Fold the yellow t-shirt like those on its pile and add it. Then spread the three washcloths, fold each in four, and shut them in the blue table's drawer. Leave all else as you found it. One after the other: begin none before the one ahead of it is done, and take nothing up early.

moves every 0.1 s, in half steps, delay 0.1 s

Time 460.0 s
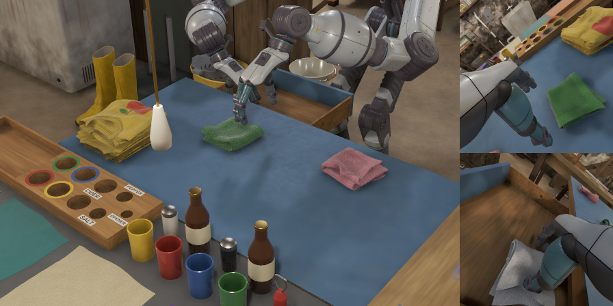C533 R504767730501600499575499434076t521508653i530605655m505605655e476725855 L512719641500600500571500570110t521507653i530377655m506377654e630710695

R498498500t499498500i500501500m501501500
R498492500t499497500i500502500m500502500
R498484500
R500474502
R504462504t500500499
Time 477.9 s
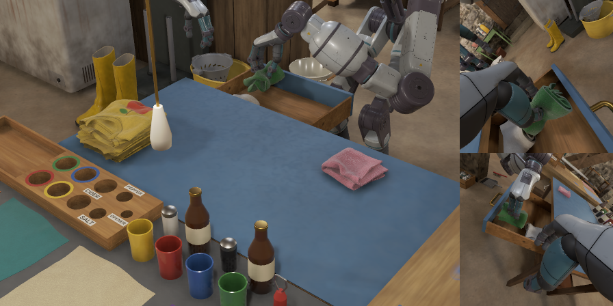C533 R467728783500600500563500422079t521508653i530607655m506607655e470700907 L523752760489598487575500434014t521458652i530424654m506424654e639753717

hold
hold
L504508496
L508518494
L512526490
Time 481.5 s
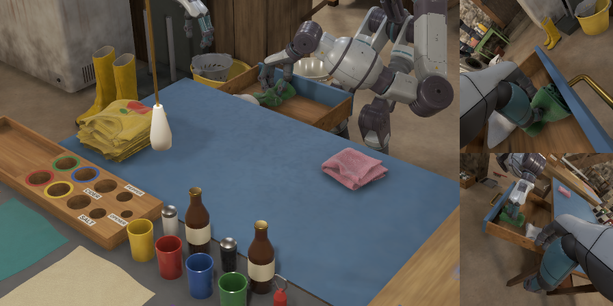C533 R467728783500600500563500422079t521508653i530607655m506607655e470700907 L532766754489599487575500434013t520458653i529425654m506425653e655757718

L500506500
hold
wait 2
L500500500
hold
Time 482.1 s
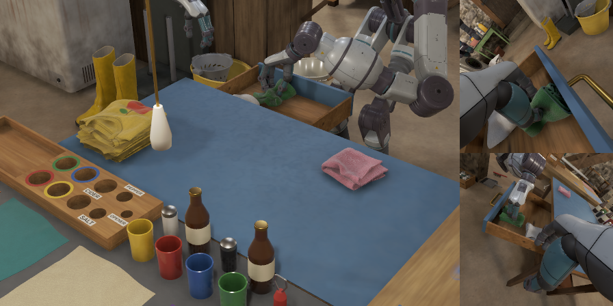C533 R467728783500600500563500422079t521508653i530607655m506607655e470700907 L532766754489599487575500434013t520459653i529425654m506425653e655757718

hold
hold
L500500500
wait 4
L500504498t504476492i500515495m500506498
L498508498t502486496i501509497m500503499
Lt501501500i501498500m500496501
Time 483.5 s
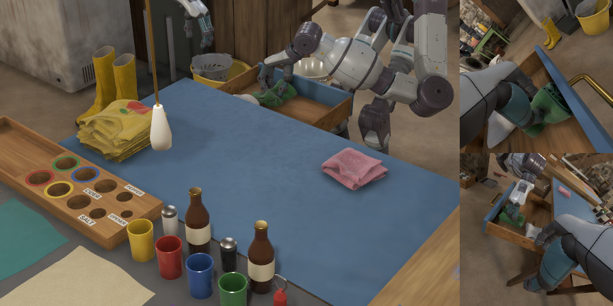C533 R467728783500600500563500422079t521508653i530607655m506607655e470700906 L532767753488599488575501434024t521465653i530421654m506420654e656757718

Lt501503500m501496500
L498504500t501506500i500492500m501493500
Lt501503500i500495500m500497500
L498502500502500502500t501506500i500492500m500494500
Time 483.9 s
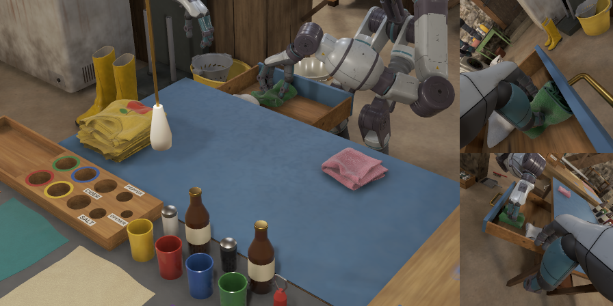C533 R467728783500600500563500422079t521508653i530607655m506607655e470700907 L532767753488599488575502434033t521469653i530416655m506414655e656757718

hold
Lt500508500i500491500m500492500
L500504500t500511500i500489500m500490500
Lt500512500i500489500
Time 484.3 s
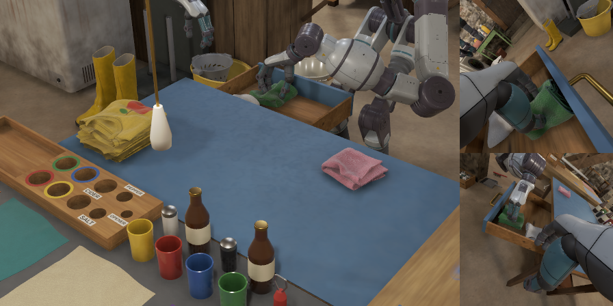C533 R467728783500600500563500422079t521508653i530607655m506607655e470700907 L531767753487598489575503434047t522475653i530408654m506408654e657758718

hold
hold
Lt500492500i500502500m500501500
Lt501481498i500510499m500505499
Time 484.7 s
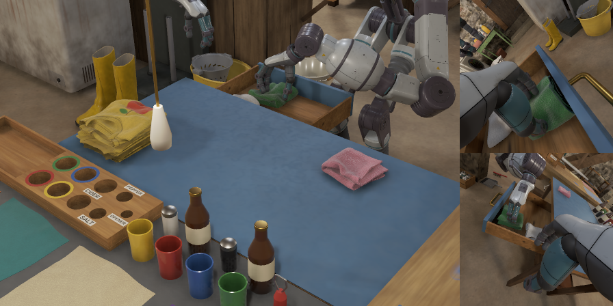C533 R467728783500600500563500422079t521508653i530607655m506607655e470700906 L532767753487598489575503434063t521484653i530400654m506402654e657758718

Lt502472496i500517498m500508498
Lt502474495i500517498m500508498
Lt501485497m500506500
Lt499500500i500502500m500501501
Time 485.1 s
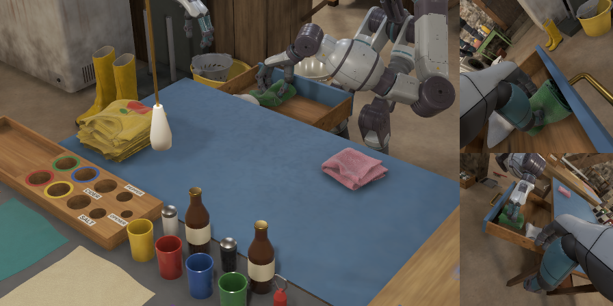C533 R467728783500600500563500422079t521508653i530607655m506607655e470700907 L531767753487598489575503434024t523457650i530415653m506410652e657758718

Lt499515503i500493501m500495501
Lt499523503i500489501m500492501
Lt499522502i500488501m500492501
L498502500t499515501i500490501m499494501
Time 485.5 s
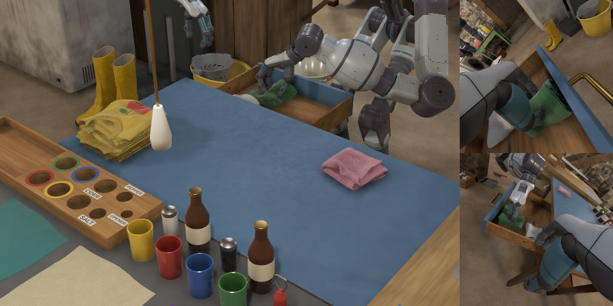C533 R467728783500600500563500422079t521508653i530607655m506607655e470700906 L532767753487598489575503434046t522473652i530408654m506406654e657758718

Lt500505501i500493501
hold
Li501496500m500498500
Lt500501500i501495500m500496500
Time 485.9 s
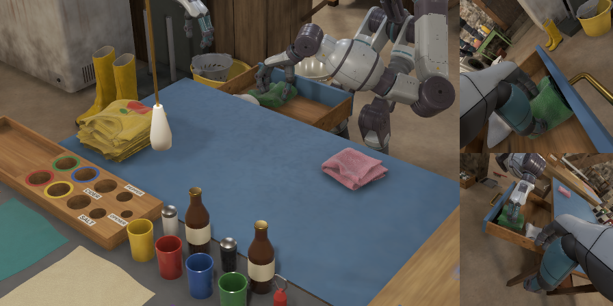C533 R467728783500600500563500422079t521508653i530607655m506607655e470700906 L531767753487598489575503434061t521482654i530401655m505401654e657758718

Li501495500
hold
Lt500503500i500496501m501498501
Lt500503500i500496501m501497501
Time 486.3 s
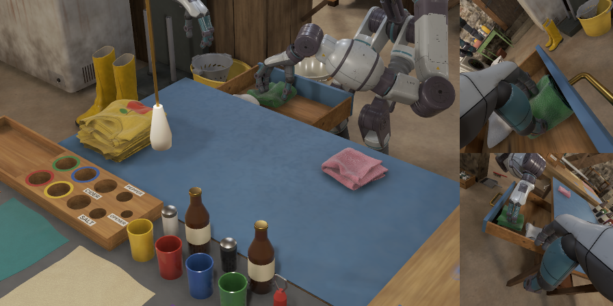C533 R467728783500600500563500422079t521508653i530607655m506607655e470700907 L531767753487598489575503434066t521483653i530397655m506398655e657758718

Lt500503500i500497500
L498502498t500504500i500495500m500496500
Li500495499m500496499
Lt500505500i500493499m500494499
Lm500495499
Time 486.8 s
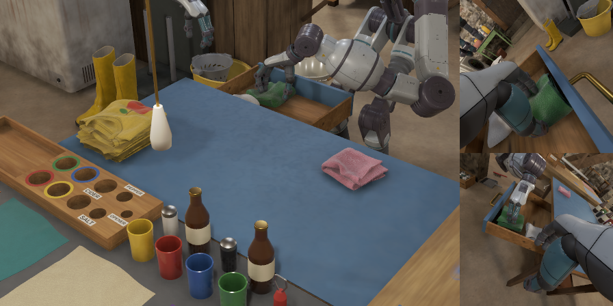C533 R467728783500600500563500422079t521508653i530607655m506607655e470700907 L531767753486598489575503434075t521488653i530393655m506393655e656758718

hold
Li500499500
Lm499500500
Lt500502499m499500500
L500498500t500502500
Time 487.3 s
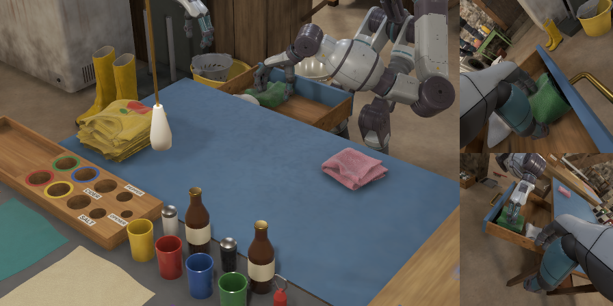C533 R467728783500600500563500422079t521508653i530607655m506607655e470700907 L531767753487598489575503434082t521491653i530389654m505389654e656758718

L500494500
L498488500
L498482498i500500501m500501501
L498468498i500501501
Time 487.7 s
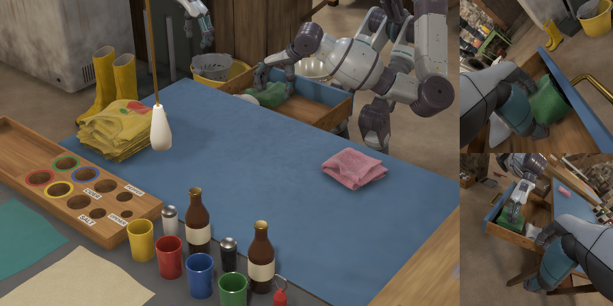C533 R467728783500600500563500422079t521508653i530607655m506607655e470700907 L531764753487599489575503434084t521493653i530389654m505389654e655757718

L498456496i500502500
L498444492
L500438488
L502434482
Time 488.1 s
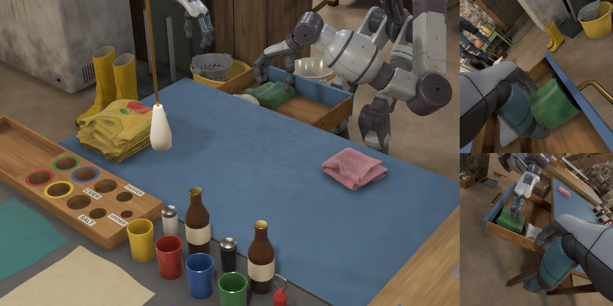C533 R467728783500600500563500422079t521508653i530607655m506607655e470700907 L531753751486598489575503434082t521493653i530391654m505390655e651752714

L507436476
L511442468
L513454466
L508474478
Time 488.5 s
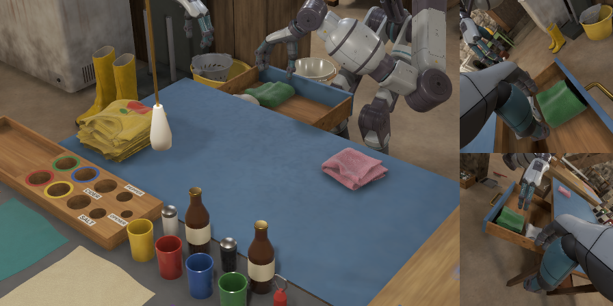C533 R467728783500600500563500422079t521508653i530607655m506607655e470700907 L533741745486598489575503434082t521493653i530391654m505390655e650746709

hold
L500500500
hold
hold
hold
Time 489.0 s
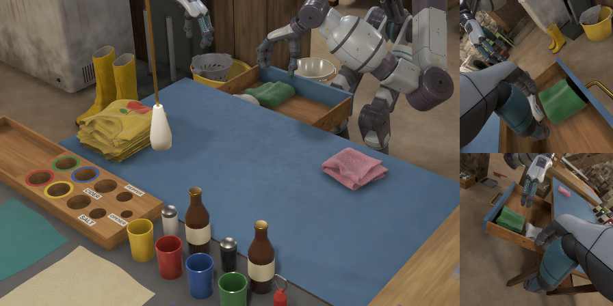C533 R467728783500600500563500422079t521508653i530607655m506607655e470700907 L533739744487598489575503434082t521493653i530391654m505390655e650745708

L502494486
L507486472498498500500
L511478456m501501500
L515474444498498500500
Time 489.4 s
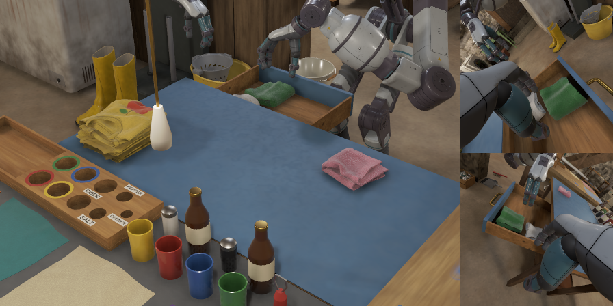C533 R467728783500600500563500422079t521508653i530607655m506607655e470700907 L535737739487598488576502435082t521493653i530391654m505390655e652743707

L515468436
L518468432498498498500t500499500i500501500
L518470428498496498500
L518476428498496500500
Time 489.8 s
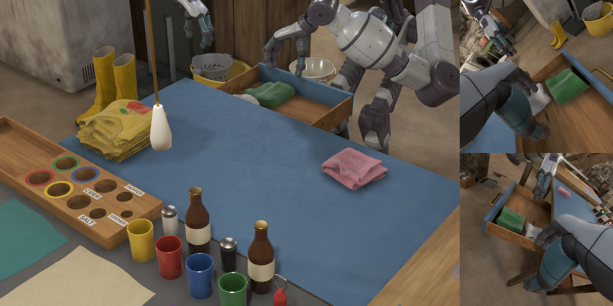C533 R467728783500600500563500422079t521508653i530607655m506607655e470700907 L539730724487598487577501436081t521493653i530391654m506391655e656737702

L520480426
L520484428498498500500m500501500
L520488426
L518492426498498500500
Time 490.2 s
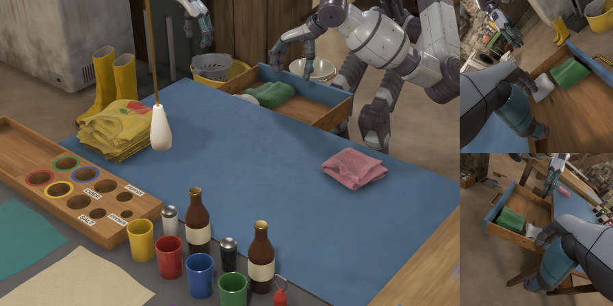C533 R467728783500600500563500422079t521508653i530607655m506607655e470700907 L543726708487598486578501437081t521492653i530392654m506392655e662733700

L520492426
L520492424500498500500t500499500i500501500
L520492424500496500500t500497500i500503500m500501499
L520492424t500499500i500501500
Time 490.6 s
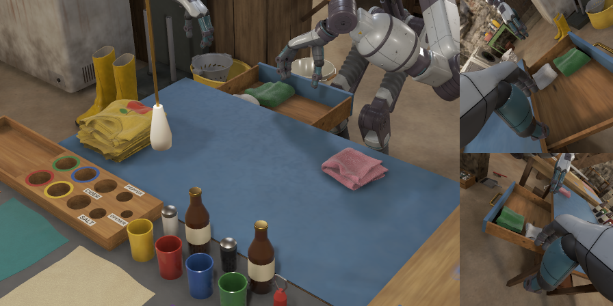C533 R467728783500600500563500422079t521508653i530607655m506607655e470700907 L547725694487598486578502438080t521492653i530392654m506392655e665730698

L522492424498498500500
L520494424498498500500
L520496424
L522496422500496502500
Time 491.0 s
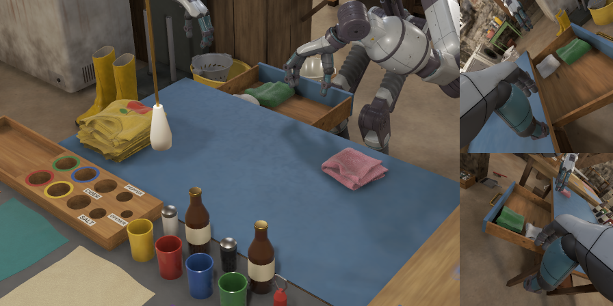C533 R467728783500600500563500422079t521508653i530607655m506607655e470700907 L553723676487598485579502439078t521491653i530393654m506393654e668726696

L522494422
L522496422t500499500i500501500m500501500
L520496424498498500500
L520498424
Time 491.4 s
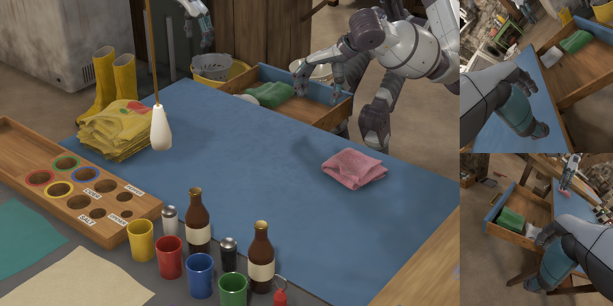C533 R467728783500600500563500422079t521508653i530607655m506607655e470700907 L557722661486598486580503440077t521491653i530393654m506393654e669723695

L520496424498498500500
L522498424500496500500t500501500
L522498424t500500499
L522500424t500499500
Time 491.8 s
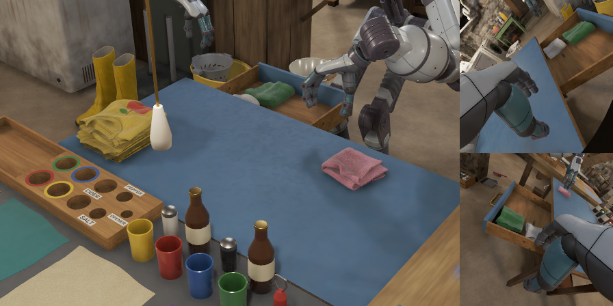C533 R467728783500600500563500422079t521508653i530607655m506607655e470700907 L563722643486598486582503442077t521491653i530394654m506394654e667718693

L520502424t500499500
L520504424
L522504424
L522506424
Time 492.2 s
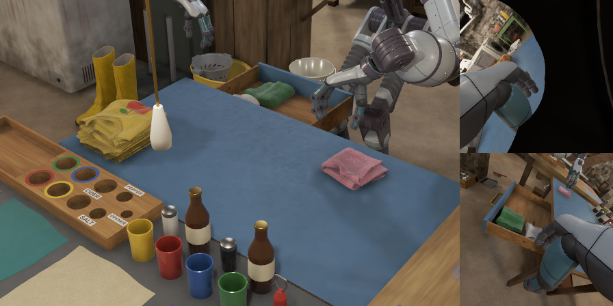C533 R467728783500600500563500422079t521508653i530607655m506607655e470700907 L568722626486598486581504442076t522490653i530394654m506394654e663712691

L520506428
L517506436
L513506448
L511504462
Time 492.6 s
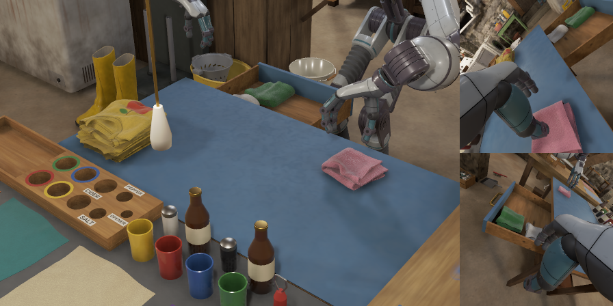C533 R467728783500600500563500422079t521508653i530607655m506607655e470700906 L572724614485598486581504442076t522490653i530394654m506394654e658706689

L506502480
hold
hold
hold
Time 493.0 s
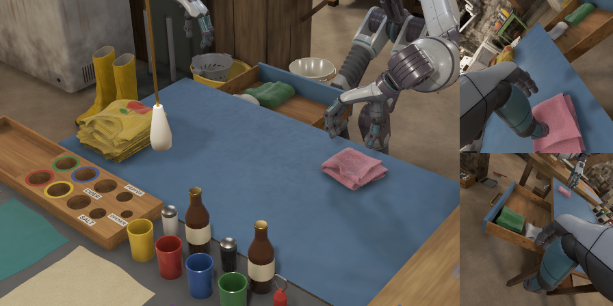C533 R467728783500600500563500422079t521508653i530607655m506607655e470700906 L573724610486598485582503442076t522490653i530394654m506394654e656703688

L500506494498504500500i500501500m500501500
L500514486498510498500t500499500i500502500
L502524484500516498500t500497500
L502530484500518498500t500493500i500504500m500502500
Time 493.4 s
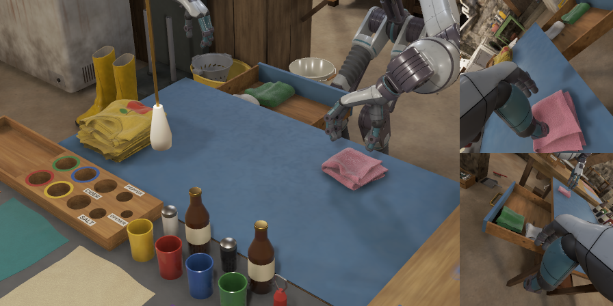C533 R467728783500600500563500422079t521508653i530607655m506607655e470700906 L573727608485598486577502437074t522489653i530395654m506394654e651700688

L502532484500516498500t500499500i500501500m499500500
L498532490500512498500m500501500
L500532492
L500534496i500499500
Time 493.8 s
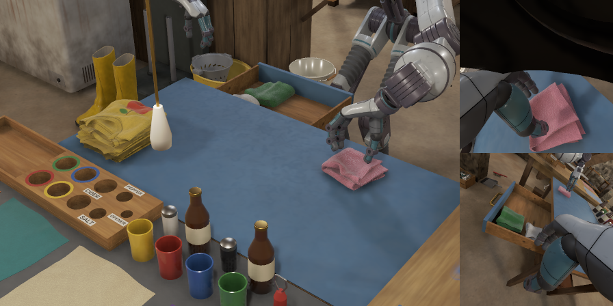C533 R467728783500600500563500422079t521508653i530607655m506607655e470700906 L573734606485598487572502430071t521487653i530397654m506395654e645697688

L500530496t500501500
L500524498
L500512500
hold
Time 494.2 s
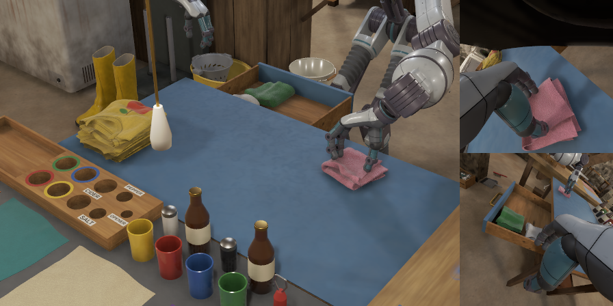C533 R467728783500600500563500422079t521508653i530607655m506607655e470700906 L573739605485598487572502430072t521488653i530396654m506395654e644698688

hold
hold
L500502500
L500504500
L500506500i500499500
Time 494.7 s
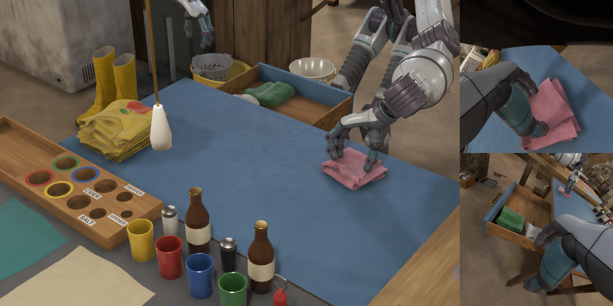C533 R467728783500600500563500422079t521508653i530607655m506607655e470700907 L573739605485598487572501430072t521488653i530396654m506395654e644698689

L498506498
L498506498
hold
L500506500
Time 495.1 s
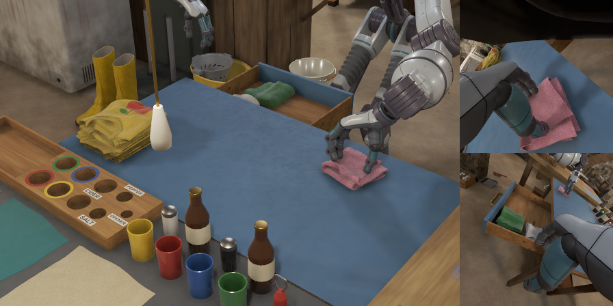C533 R467728783500600500563500422079t521508653i530607655m506607655e470700906 L573740605485598487572502430072t521488653i530396654m506396654e644698689

L500506500
Lt500501500
L498506500i501499501
hold
Lm499500501
L500508498t500498500i501500500m499501501
Lt500496500i500501499m500501500
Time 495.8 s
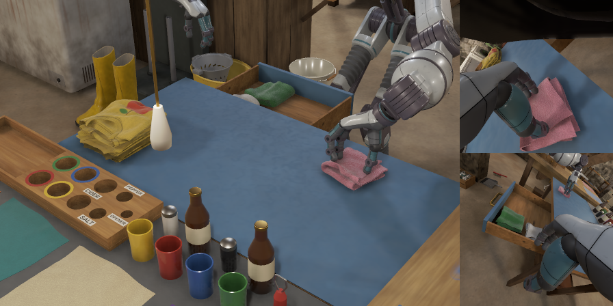C533 R467728783500600500563500422079t521508653i530607655m506607655e470700906 L573740605485598487572502430072t521488653i530396655m506396655e644698689

Lt501486499i500507499m500504499
Lt501477498i500513499m500508499
Lt501475497i500515499m500510499
Lt501483498i500512499m500509499
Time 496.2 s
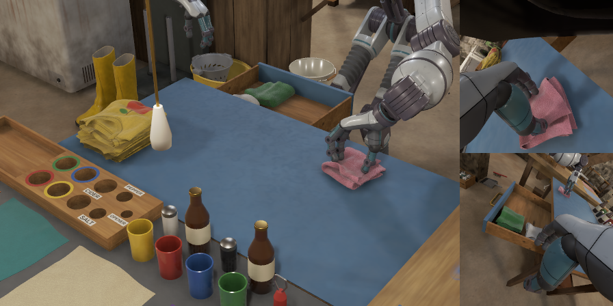C533 R467728783500600500563500422079t521508653i530607655m506607655e470700907 L573741605485598487572502430050t522473652i530405654m506401654e644698689

L500506500t501493499m500507499
L500508500t500500501m500505500
Lt500503501i500502500m500504501
Lt500504501
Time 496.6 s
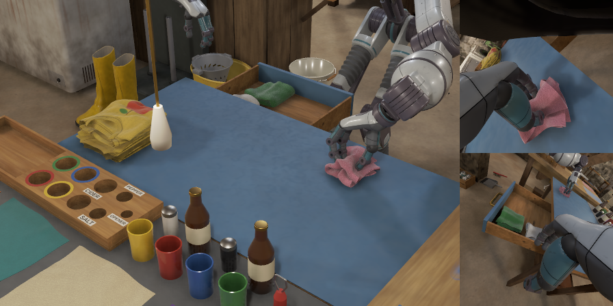C533 R467728783500600500563500422079t521508653i530607655m506607655e470700907 L573741605485598487572502430033t522464652i530412653m506410653e644699689

L500508498i500501501
Lt500506501i500498501m500499500
Lt500510501i500494500m500495500
Lt500513501i500491500m500493500
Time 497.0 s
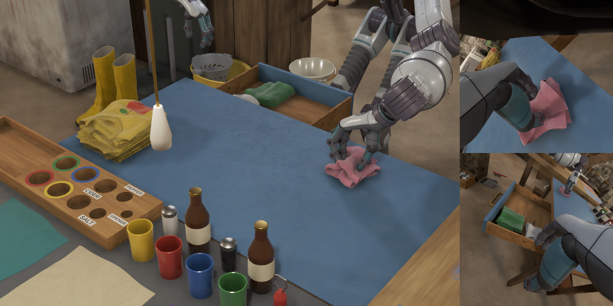C533 R467728783500600500563500422079t521508653i530607655m506607655e470700906 L573741605485598487572502430038t521469652i529412654m506410654e644699689

Lt500512501i500491501m500493501
Lt501510501i501493501m500495501
Lt501508501i501495501m500496501
Lt501507500i501495500
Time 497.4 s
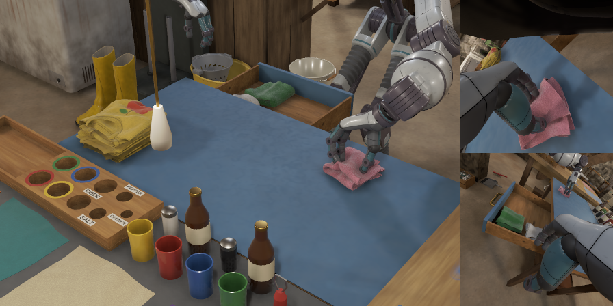C533 R467728783500600500563500422079t521508653i530607655m506607655e470700906 L573741605485598487572501430056t521480653i530404655m506403655e644698689

Lt501500500i501500500m500501500
Lt501495500i500502500
Lt501487499i500507499m500504499
Lt502478497i500513498m500507498
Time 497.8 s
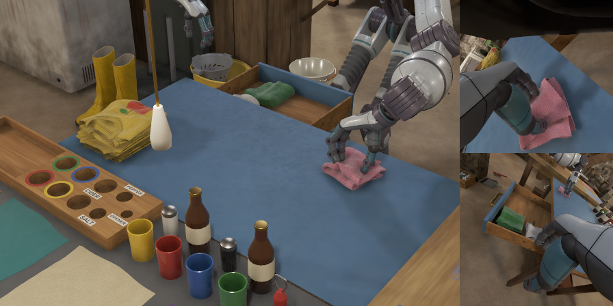C533 R467728783500600500563500422079t521508653i530607655m506607655e470700907 L573741605485598487572501430056t521480653i530404655m506403655e644698689

Lt503474495i500516497m500509498
Lt502478495i500515498m500508499
L500508500m500507500
Lt501494499i500507499
